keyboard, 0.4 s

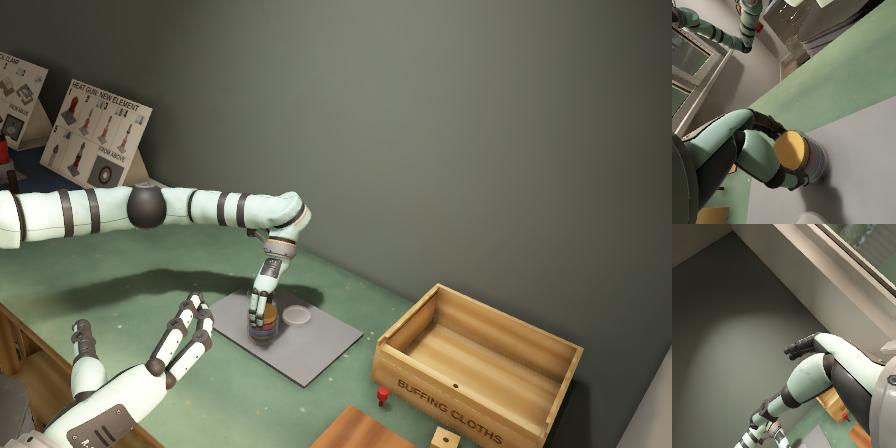R -140 287 342, -18 -15 97, 96 -25 14, 81, tips 13 -10 103, 18 89 104, 3 90 105. L -81 628 796, 0 100 0, 20 0 98, 56, tips 12 -6 105, 18 -75 106, 4 -74 105. Base. Camera 693, 5 46 89, 99 -10 0

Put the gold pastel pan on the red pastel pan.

L> d1 r4 q3 z6 thumb 0 12 0 index 0 -8 0 middle 0 -7 0
